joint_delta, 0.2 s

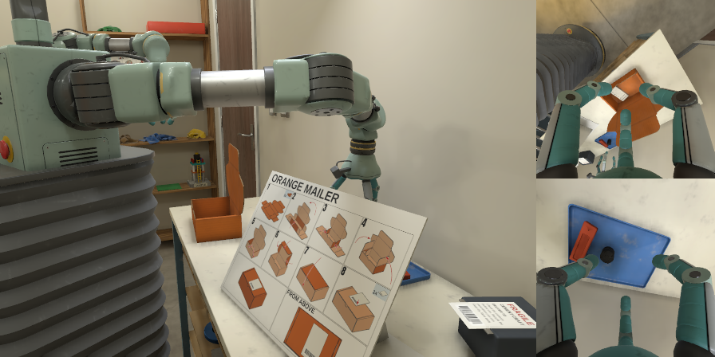R joints 95 54 -110 72 -104 85 124, 556 -432 151, 3 7 -100, 68 73 7, 85, tips 0 -51 147, 44 25 146, -44 25 147. L joints 123 45 -111 102 -101 107 67, 476 245 361, 0 -1 -100, 67 74 0, 46, tips 0 31 146, 27 -15 146, -27 -16 147. Torso joints 445. Base. Camera -291 -837 451, 75 62 -23, 63 -78 -2

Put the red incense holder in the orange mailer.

R453542495446531440450499t500500500i499500500m500500500 L500500500499500500499501t500500500i500500500m500500500 B500500500
